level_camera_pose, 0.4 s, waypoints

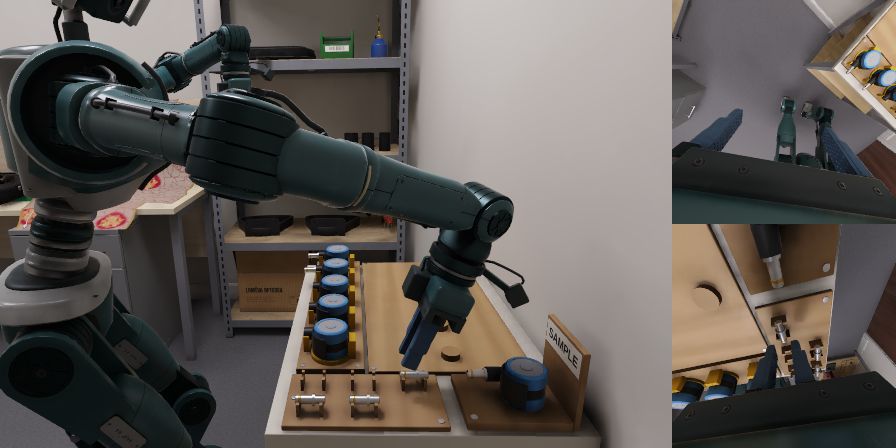R 93 335 534, -38 93 1, -3 0 -100, 20. L -234 86 1123, 0 100 0, 39 0 -92, 110. Base. Camera 387, -1 28 96, 100 2 0
R523584384462593501497500400020 L442521531500600500539500408110 B500500500

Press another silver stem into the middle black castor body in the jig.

R523584383463593501497500400020
